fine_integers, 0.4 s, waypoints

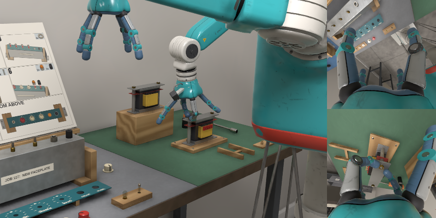R 451 -260 942, -5 -17 -98, 73 -67 8, 16, tips 0 -14 111, 96 0 108, 0 15 111, -92 0 112. L 436 174 1190, 0 0 -100, 0 -100 0, 126, tips 0 73 123, 73 0 123, 0 -73 123, -73 0 123. Base. Camera -132 969 1324, 47 -85 -25, -87 -49 3
45061,-26024,94164,27510,11996,-1652,1605,0,-1437,11129,9576,0,10848,0,1508,11115,-9181,0,11237,43631,17412,118962,31415,9,-20,12610,0,7272,12312,7281,0,12308,0,-7281,12308,-7281,0,12308,0,0,0

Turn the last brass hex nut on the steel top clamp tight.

45055,-26026,94148,19300,23759,-2410,828,0,-987,11129,9550,0,10874,0,1058,11115,-9507,0,10919,43625,17395,118966,31419,15,-5,12610,0,7274,12311,7281,0,12307,0,-7281,12308,-7281,0,12308,6,-1,-2
